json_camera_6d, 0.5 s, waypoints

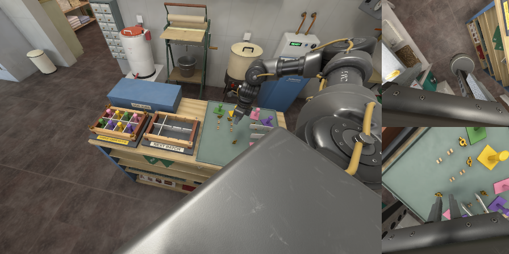R 250 -34 778, -1 60 80, 58 -65 50, 17. L -603 201 159, 0 61 80, 81 -47 36, 110. Base. Head -36 53. Camera 1606, 0 -61 -80
{"right": {"position": [0.250, -0.034, 0.778], "rotation": [-0.818, -0.461, 0.344, 0.575, -0.650, 0.497], "gripper": 0.017}, "left": {"position": [-0.603, 0.201, 0.159], "rotation": [-0.589, -0.643, 0.489, 0.808, -0.470, 0.356], "gripper": 0.110}, "base": [0.000, 0.000, 0.000], "head": [-0.630, 0.921]}

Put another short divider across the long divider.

{"right": {"position": [0.392, -0.012, 0.774], "rotation": [-0.978, -0.167, 0.124, 0.208, -0.779, 0.591], "gripper": 0.017}, "left": {"position": [-0.603, 0.201, 0.159], "rotation": [-0.589, -0.643, 0.489, 0.808, -0.469, 0.357], "gripper": 0.110}, "base": [0.000, 0.000, -0.001], "head": [-0.630, 0.921]}
